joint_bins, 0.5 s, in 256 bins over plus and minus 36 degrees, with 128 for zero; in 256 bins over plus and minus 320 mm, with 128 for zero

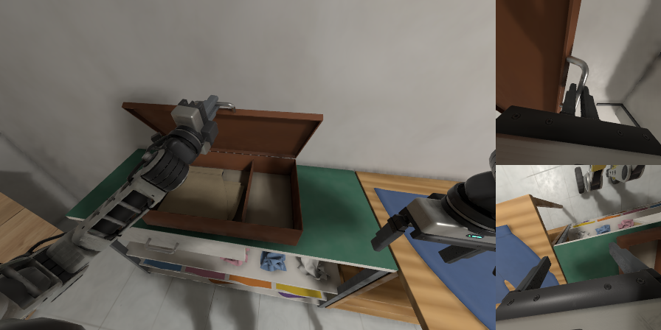R joints 96 77 -95 136 -88 90 -121, 300 -270 252, 0 0 -100, 0 100 0, 110. L joints 20 36 -29 132 -25 -47 -35, 512 170 417, 97 -13 22, -22 0 98, 10. Torso joints 460. Base. Head 10 42. Camera 123 15 580, 73 13 -67, 17 -98 0

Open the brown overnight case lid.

128 128 128 128 128 128 128 255 201 112 115 82 191 90 99 18 128 128 128 128 128 128
